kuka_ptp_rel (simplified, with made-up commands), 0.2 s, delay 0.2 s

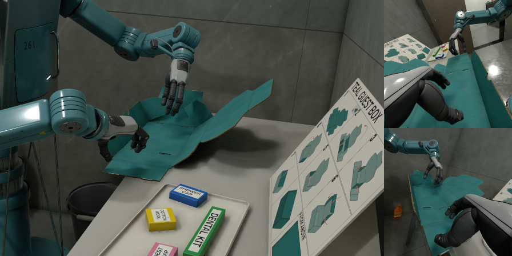R joints 15 34 -4 108 79 -70 -23, 451 -195 47, -8 46 -88, 73 63 27, 52, tips 15 13 125, 21 80 125, 4 82 125. L joints 56 29 -45 91 80 -78 -18, 493 82 81, -25 -13 -96, -41 91 -1, 68, tips 15 -5 124, 21 -89 125, 4 -89 125. Torso joints 268. Camera 746 -1101 456, -14 93 -34, 98 17 7

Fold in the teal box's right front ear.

R: PTP_REL {A1 -5.79, A2 -3.31, A3 2.93, A4 4.09, A5 -3.48, A6 3.27, A7 5.85}
R: GRIP(45.9)
R: SET_thumb({thumb_x 0.0, thumb_y -1.3, thumb_z 0.6})
R: SET_index({index_x -0.1, index_y 0.2, index_z 0.1})
R: SET_middle({middle_x 0.0, middle_y -1.7, middle_z 0.3})
L: PTP_REL {A1 -1.34, A2 -1.52, A3 -0.96, A4 -2.83, A5 -1.16, A6 2.28, A7 -2.16}
L: GRIP(68.2)
SET_torso({t1 -0.9})
